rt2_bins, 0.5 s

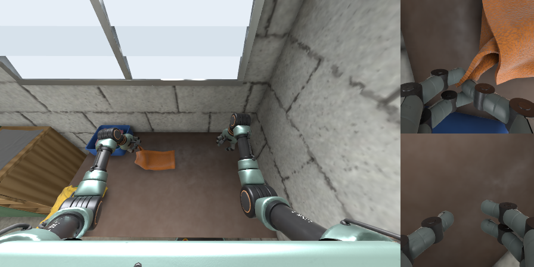R 578 -137 117, 10 17 -98, 70 69 19, 29, tips 0 -24 146, 12 23 147, -12 23 147. L 611 399 74, 40 -8 -91, -90 17 -41, 0, tips 0 3 142, 12 -10 146, -12 2 142. Base. Head 0 50. Camera 132 1 768, 64 0 -77, 0 -100 0

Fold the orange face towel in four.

0 128 128 128 128 128 128 195 128 128 128 128 128 128 128 128 128 126 133 125 120 88 110 255 128 128 128 128 128 128 128 128 128 128 128 128 128 128
